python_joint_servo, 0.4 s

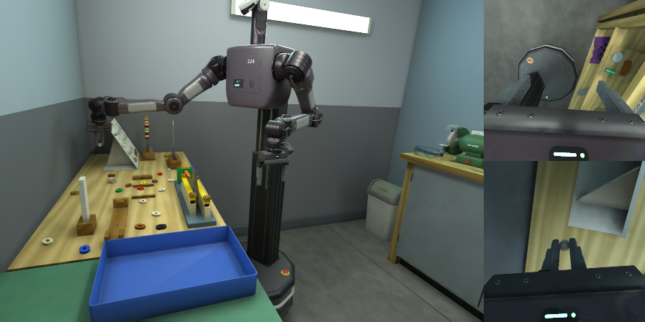R joints 40 29 11 43 32 -84 46, 528 -636 945, -7 -29 -96, -96 27 -1, 16. L joints -48 -3 2 137 6 -89 59, 222 239 896, 0 0 -100, 93 -36 0, 110. Torso joints 849. Base. Camera 1120 819 1252, -74 -62 -26, -65 76 5
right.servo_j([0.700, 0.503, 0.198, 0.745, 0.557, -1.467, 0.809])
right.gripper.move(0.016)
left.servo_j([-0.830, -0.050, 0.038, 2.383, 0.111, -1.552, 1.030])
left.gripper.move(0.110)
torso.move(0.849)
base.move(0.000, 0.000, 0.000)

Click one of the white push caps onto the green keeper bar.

right.servo_j([0.699, 0.498, 0.204, 0.730, 0.540, -1.450, 0.826])
right.gripper.move(0.000)
left.servo_j([-0.827, -0.051, 0.038, 2.365, 0.111, -1.537, 1.028])
torso.move(0.870)
